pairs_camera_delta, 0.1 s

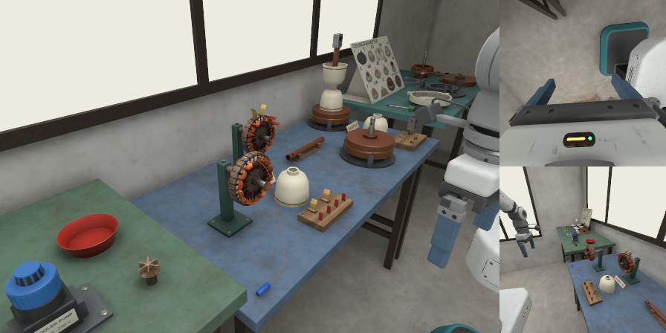R 281 93 422, 2 88 47, 82 -28 50, 110. Base. Camera 1267, -2 -88 -47

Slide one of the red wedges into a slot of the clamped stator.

grip=-40
